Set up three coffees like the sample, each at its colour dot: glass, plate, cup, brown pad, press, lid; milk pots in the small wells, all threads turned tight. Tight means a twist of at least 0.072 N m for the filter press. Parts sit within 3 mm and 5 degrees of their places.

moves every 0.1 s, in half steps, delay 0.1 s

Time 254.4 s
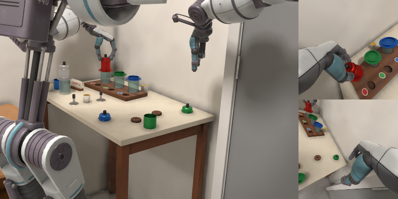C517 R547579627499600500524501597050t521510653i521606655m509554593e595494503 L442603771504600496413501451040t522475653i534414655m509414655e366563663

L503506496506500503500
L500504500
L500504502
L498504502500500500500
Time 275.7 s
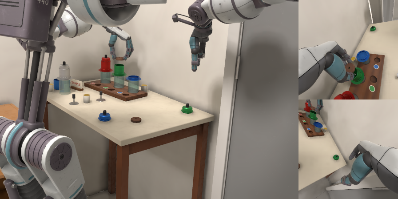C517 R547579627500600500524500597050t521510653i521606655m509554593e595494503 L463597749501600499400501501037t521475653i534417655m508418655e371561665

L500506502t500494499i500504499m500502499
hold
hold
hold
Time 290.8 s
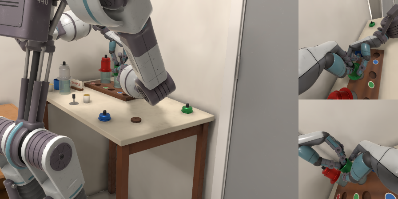C517 R462615748439524575578500563029t522522653i522589655m509554581e507590582 L461605749500600501401500510002t522454653i533432655m509433654e370562664

Rm500501498 L504504503498544500500
L502504502498514502500
R498504500
hold
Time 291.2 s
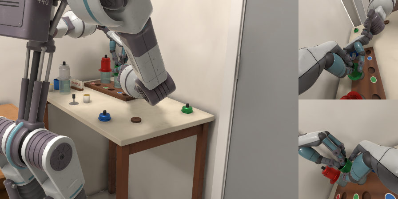C517 R463615748439524575577500563030t523522653i523589655m509555579e506590582 L462605750501600500407501537002t522454653i533432655m509433654e381555669

Lt500491497i499506498m500503499
L502502500t500497499i500502499m500501499
L502500500t500501500i500499500m500499500
L502498500
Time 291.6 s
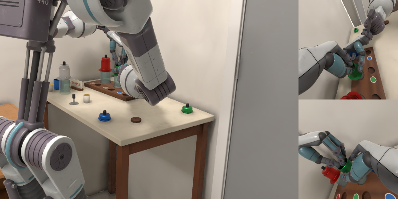C517 R462615748439524575577500563030t523522653i523589655m509555579e507590582 L462605750500600500407500537003t522455653i534432655m509433654e382555669

L502494500500494500500t500501500i499499500m500499500
L502492500500462500500i500499500m500498500
L500488498500426500500t500502500i500497500m500496500e428560462
L498488498502404500500t500503499i500496500m500496500e442598439
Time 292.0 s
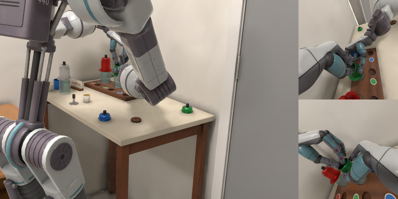C517 R463615748439524575577500563030t523522653i523589655m509555579e507590582 L462604750499600499402500522007t521458653i533430655m509431654e379556668

L498492498502398498500e468608427
L498498500502396498500t500501500i500497500m500497500e478590433
L500498500502398500500
L500500500502398500500t500499501m500498501
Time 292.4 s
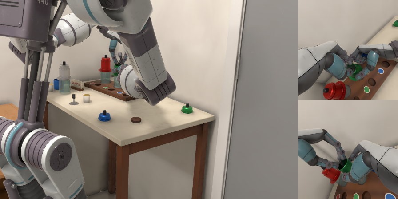C517 R462615748439524575577500563030t523522653i523589655m509555579e507590582 L462602749500600499411499454014t521460653i533426655m509427654e370574656

L500502498502396500500
L502502498504394501500
L504500501504390503500
L504502501502382502500
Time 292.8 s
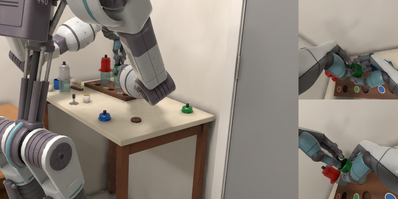C517 R462615748439524575577500563030t523522653i523589655m509555579e507590582 L461603749501600499464499407014t521460654i533425655m509425655e373583648

L504502501502374502500
L504506501501372504500
L504504501501386506500
L502502498501430506500
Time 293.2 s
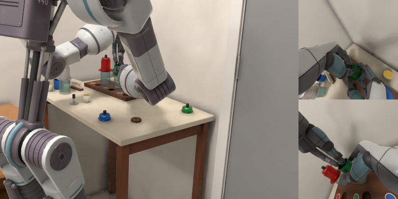C517 R462615748439524575577500563030t523522653i523589655m509555579e506590582 L462603749502600499546498411014t521459654i533425655m509425655e395587645

hold
hold
L498500502
hold
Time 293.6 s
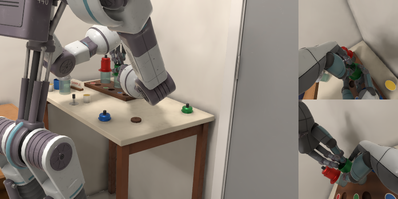C517 R462615748439524575577500563030t523522653i523589655m509555579e507590582 L462603748501600500563499422014t521459654i533425655m509425655e405585645

hold
L502502502
Rt498514498m500501500 L502502502
L502502502
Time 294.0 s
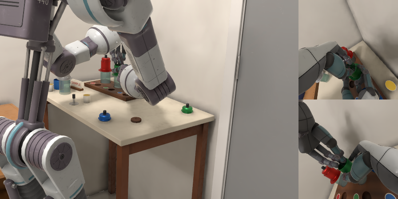C517 R462615748439524575577500563030t523522653i523589655m509555579e506590582 L462603749500600500563500422014t521459654i533425655m509425655e405585646

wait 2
L500504502t500496500i500503500m500503500
L500508502t500494500i500505500m500505500
L500510500t500494500i500506500m500505500
Lt500499500i500506500m500505500
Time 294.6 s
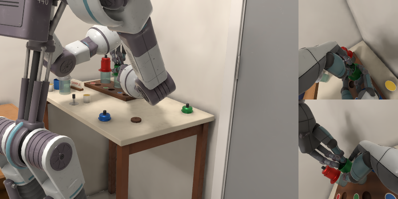C517 R462615748439524575577500563030t522522653i523589655m509556579e506590582 L462604749500600499563500422007t521456654i533428655m509428655e405585645

L500504500i500506500m500500499
L500504500t500495498i500502499m500502499
Lt501488497i499503498m500504498
L502504498500508500500t501487496i499503498m500505498
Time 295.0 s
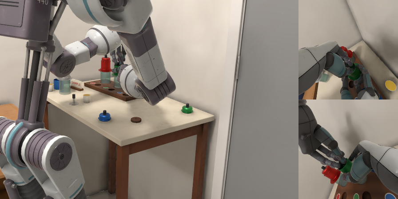C517 R462615748439524575577500563030t522522653i523589655m509556579e507590582 L462605749500600500563500422005t521456654i534432655m509430654e405585645

L500502500500548500500i499504498e442516498
L498502500500594500500t501490497i499505498
L494504501498620498500t501490497m500506498
L494502501498626498500t500488496i499506498m499506497e368498509
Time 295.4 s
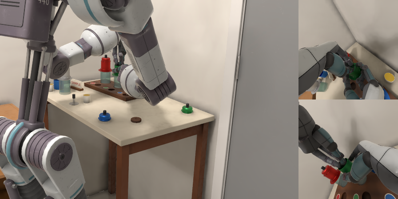C517 R463615748439524575577500563030t522522653i523589655m509556579e507590582 L462605748499600500526500403002t522453653i534431654m509430654e389588645

L495502503498622498500t500486496m499507497
L497502504499616496500
L499502504497608495500i498506498
L497502506497602495500
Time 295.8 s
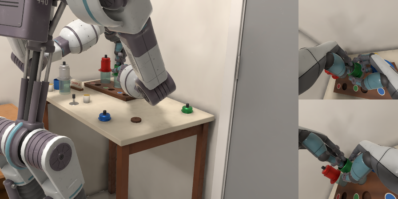C517 R462615748439524575577500563030t522522653i523589655m509556579e507590582 L462605749498600500455499411001t522453653i534432654m508431654e373584648

L499502506497598495500
L499504506497598495500
L501504506496598497500
L503504509496598497500
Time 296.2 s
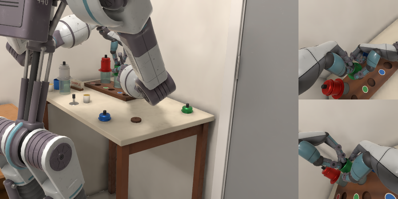C517 R462615748439524575578500563030t522522653i523589655m509556579e507590582 L461605749499600500408499461001t522452653i534432654m508431654e368575656

L503504509496602499500
L503502507498596500500
L503502505498562500500
hold
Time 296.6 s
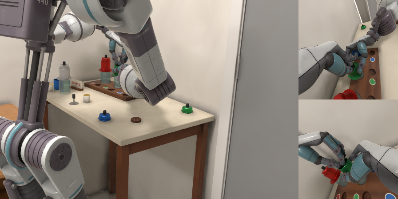C517 R463615748439524575578500563030t522522653i522590655m509556579e507590582 L461605750500600500404500527001t522452653i534432654m508431654e382561666

hold
hold
L502502502500500500500
L506502503t500494498i499503499m500503499
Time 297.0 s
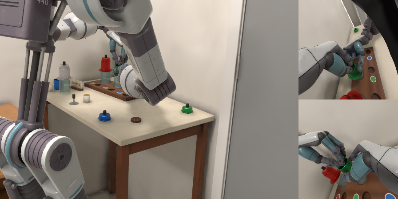C517 R463615748439524575578500563030t522523653i522590655m509556579e507590582 L461605750500600500407500537001t522452653i534432655m508431654e385558668

L508502501t500501500i500499500m500501500
L506500501m500499500
L504498501500494500500i500499500
L502494500500460500500t499500500i500499500m500498500
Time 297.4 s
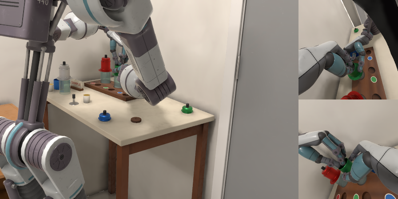C517 R463615748439524575578500563030t522523653i522590655m509556579e507590582 L462605750500600500407500538004t523455654i534430655m508431654e386558668

L502490498500422500500i500498500m500498500
L500490498500400500500t499504499i500495500m500495500e449596436
L498492498500396498500i500495500e472598428
L500500498500396498500t499504499e482586432
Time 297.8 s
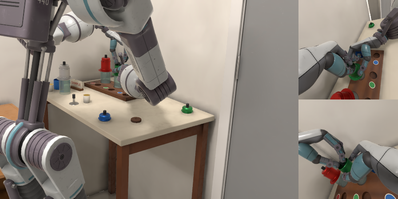C517 R463615748439524575577500563030t522523653i522590655m509556579e507590582 L462603750499600500400499495009t522457654i534428655m508428654e376568661

L500500500502396500500i500499500m501499500
L502500498502396500500t499500500
L502500498504392501500t500499500
L502500498504388503500
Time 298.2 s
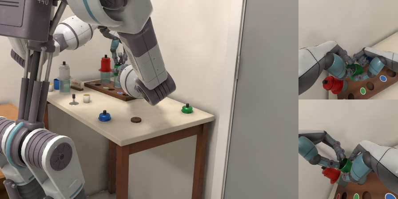C517 R462615748439524575577500563030t522523653i522590655m509556579e507590582 L462603749501600499435499424015t521460653i534425655m509425654e376585647

L502502498502382502500
L502504500502378502500
L502506500501378504500
L504506501501382504500
